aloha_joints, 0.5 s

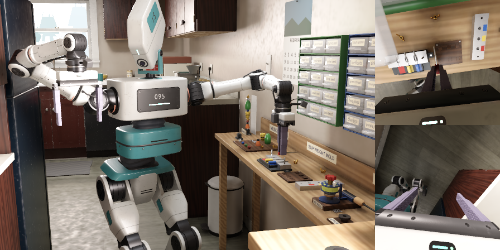R joints 19 122 9 116 -49 101 -153, 281 -383 276, 0 0 -100, 0 -100 0, 128. L joints 114 61 -114 91 -79 87 -85, 486 382 97, 2 0 -100, 92 -38 1, 13. Torso joints 238. Base. Camera 1605 -788 510, -83 53 -19, 54 84 -1
[1.991, 1.058, -1.982, 1.584, -1.380, 1.515, -1.480, 0.10, 0.334, 2.121, 0.162, 2.025, -0.855, 1.764, -2.666, 1.00, 0.238, 0.000, 0.000, 0.000]

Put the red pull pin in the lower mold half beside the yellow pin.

[2.106, 1.499, -2.006, 1.993, -1.495, 1.641, -1.463, 0.07, 0.334, 2.122, 0.164, 2.024, -0.855, 1.764, -2.666, 1.00, 0.238, 0.000, 0.000, 0.000]
